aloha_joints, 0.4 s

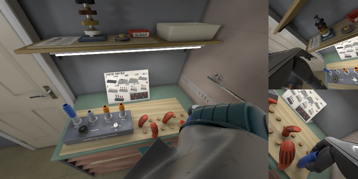R joints -46 16 67 104 68 -60 -32, 84 -616 112, 0 0 -100, 91 -42 0, 31, tips 15 22 124, 21 67 125, 4 68 125. L joints 147 -19 -80 27 -86 107 -132, 402 -79 731, 0 0 -100, -100 0 0, 96, tips 15 12 123, 21 -106 124, 4 -106 125. Torso joints 462. Base. Camera 90 -57 678, 57 -51 -64, -67 -74 0
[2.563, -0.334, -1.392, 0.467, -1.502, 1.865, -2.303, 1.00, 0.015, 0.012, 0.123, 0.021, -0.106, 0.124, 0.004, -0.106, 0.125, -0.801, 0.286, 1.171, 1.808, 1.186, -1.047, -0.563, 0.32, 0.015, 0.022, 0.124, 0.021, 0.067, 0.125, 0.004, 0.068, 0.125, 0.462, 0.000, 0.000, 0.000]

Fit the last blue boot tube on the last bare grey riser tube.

[2.562, -0.335, -1.392, 0.465, -1.502, 1.864, -2.304, 1.00, 0.015, 0.012, 0.123, 0.021, -0.106, 0.124, 0.004, -0.106, 0.125, -0.842, 0.331, 1.237, 2.078, 1.192, -1.172, -0.299, 0.16, 0.016, 0.035, 0.121, 0.021, 0.059, 0.123, 0.004, 0.064, 0.124, 0.462, 0.000, 0.000, 0.000]
